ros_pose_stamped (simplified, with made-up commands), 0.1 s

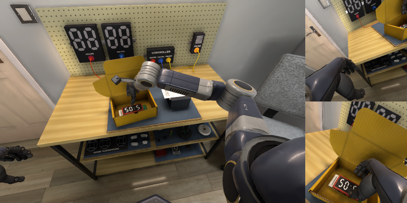R 563 -76 119, 2 22 -98, 100 -1 2, 47, tips 15 15 125, 21 78 126, 4 77 126, -13 78 121, -28 79 109. L 381 328 104, 2 -21 -98, -100 0 -2, 58, tips 15 -10 124, 21 -83 126, 4 -84 125, -12 -84 122, -27 -86 109. Base. Head -20 46. Camera 109 -26 552, 66 -24 -72, -34 -94 0
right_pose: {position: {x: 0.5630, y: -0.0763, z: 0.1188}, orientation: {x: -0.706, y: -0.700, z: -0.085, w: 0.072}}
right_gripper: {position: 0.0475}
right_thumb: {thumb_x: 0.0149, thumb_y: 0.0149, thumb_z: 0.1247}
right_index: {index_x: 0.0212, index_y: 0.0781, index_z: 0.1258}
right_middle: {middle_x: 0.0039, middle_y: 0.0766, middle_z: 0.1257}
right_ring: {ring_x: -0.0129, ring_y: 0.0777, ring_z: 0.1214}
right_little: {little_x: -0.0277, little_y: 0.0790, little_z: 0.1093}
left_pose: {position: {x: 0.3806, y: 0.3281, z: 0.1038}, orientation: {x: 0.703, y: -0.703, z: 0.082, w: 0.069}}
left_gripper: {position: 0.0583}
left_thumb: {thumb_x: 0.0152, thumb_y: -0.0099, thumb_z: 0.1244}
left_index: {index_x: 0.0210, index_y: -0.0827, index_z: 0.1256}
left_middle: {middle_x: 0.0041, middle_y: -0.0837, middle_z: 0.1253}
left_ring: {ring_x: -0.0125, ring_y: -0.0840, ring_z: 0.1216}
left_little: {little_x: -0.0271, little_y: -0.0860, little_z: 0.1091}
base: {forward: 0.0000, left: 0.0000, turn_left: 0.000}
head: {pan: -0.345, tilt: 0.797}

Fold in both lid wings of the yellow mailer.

right_pose: {position: {x: 0.5570, y: -0.1055, z: 0.1337}, orientation: {x: -0.707, y: -0.690, z: -0.116, w: 0.103}}
right_gripper: {position: 0.0293}
right_thumb: {thumb_x: 0.0149, thumb_y: 0.0251, thumb_z: 0.1247}
right_index: {index_x: 0.0212, index_y: 0.0664, index_z: 0.1258}
right_middle: {middle_x: 0.0039, middle_y: 0.0675, middle_z: 0.1257}
right_ring: {ring_x: -0.0129, ring_y: 0.0666, ring_z: 0.1214}
right_little: {little_x: -0.0277, little_y: 0.0683, little_z: 0.1093}
left_pose: {position: {x: 0.4230, y: 0.2995, z: 0.1124}, orientation: {x: 0.697, y: -0.698, z: 0.131, w: 0.103}}
left_gripper: {position: 0.0381}
left_thumb: {thumb_x: 0.0152, thumb_y: -0.0210, thumb_z: 0.1244}
left_index: {index_x: 0.0210, index_y: -0.0712, index_z: 0.1256}
left_middle: {middle_x: 0.0041, middle_y: -0.0718, middle_z: 0.1253}
left_ring: {ring_x: -0.0125, ring_y: -0.0720, ring_z: 0.1216}
left_little: {little_x: -0.0271, little_y: -0.0739, little_z: 0.1091}
base: {forward: 0.0000, left: -0.0001, turn_left: 0.000}
